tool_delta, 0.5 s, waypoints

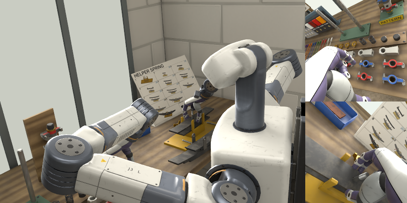R 128 710 1470, -1 100 -1, -76 0 65, 43, tips 15 19 124, 23 77 126, 6 77 125, -10 43 56, -22 42 51. L -166 597 914, 1 100 0, 99 -1 -12, 52, tips 15 -1 124, 15 -92 125, 6 -43 74, -10 -40 66, -21 -39 60. Base. Camera 1598, -3 38 92, 100 9 0

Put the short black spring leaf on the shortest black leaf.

R500499510500500500485t503542484i498478495m499478492r500500500l501499501 L499500500500500500501i500500500m500500500r500500500l500500500 B500500500
